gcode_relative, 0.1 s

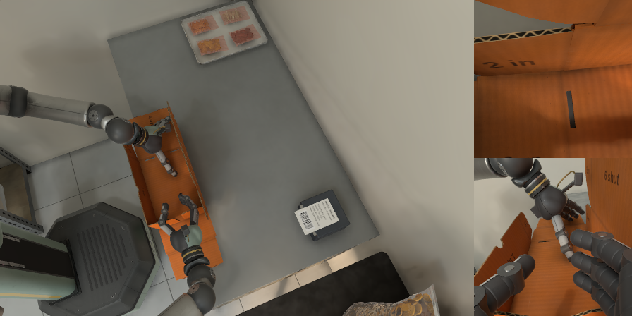R 481 -100 865, 0 99 -11, 100 0 -3, 34, tips 0 -27 145, 23 25 147, 0 25 147, -23 27 147. L 539 131 766, 54 -6 -84, -20 -98 -6, 126, tips 0 103 125, 23 -102 129, 0 -102 129, -23 -103 128. Base. Camera 546 -430 1929, 14 35 -93, 92 -39 0

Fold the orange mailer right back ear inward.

T1 G91 G1 X-2.3 Y0.2 Z0.1 A0.1 B1.0 C-0.3 S39.0
T1 M100 (thumb) 0.0 -3.0 0.0
T1 M100 (index) 0.0 3.8 0.0
T1 M100 (middle) 0.0 3.8 0.0
T1 M100 (ring) 0.0 3.4 0.0
